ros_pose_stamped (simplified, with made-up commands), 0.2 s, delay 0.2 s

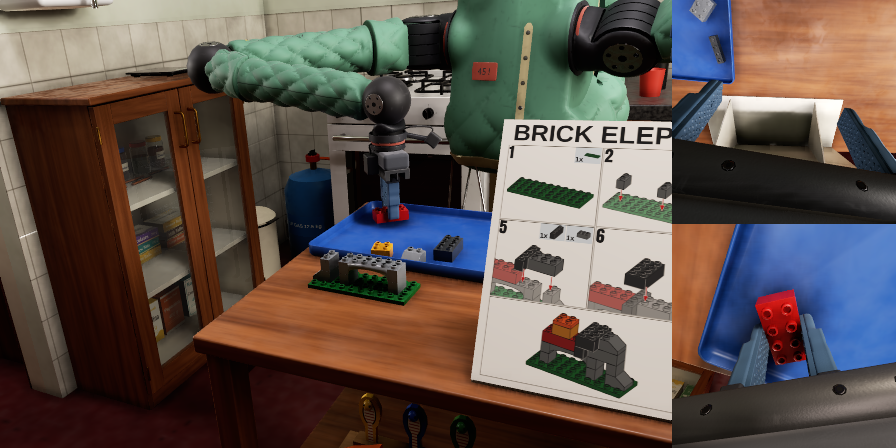R 563 -51 30, 0 0 -100, 67 74 0, 30. L 581 468 318, 0 0 -100, 0 100 0, 110. Camera 1479 537 400, -74 -58 -34, -60 80 -7
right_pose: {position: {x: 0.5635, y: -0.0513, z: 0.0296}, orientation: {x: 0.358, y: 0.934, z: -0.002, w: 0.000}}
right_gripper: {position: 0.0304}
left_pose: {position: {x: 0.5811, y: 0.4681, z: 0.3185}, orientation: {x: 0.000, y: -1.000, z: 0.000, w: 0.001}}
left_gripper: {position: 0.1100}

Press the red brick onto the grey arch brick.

right_pose: {position: {x: 0.6117, y: -0.0245, z: 0.0706}, orientation: {x: 0.424, y: 0.906, z: -0.002, w: 0.001}}
right_gripper: {position: 0.0194}
left_pose: {position: {x: 0.5806, y: 0.4685, z: 0.3186}, orientation: {x: 0.000, y: -1.000, z: 0.001, w: 0.002}}
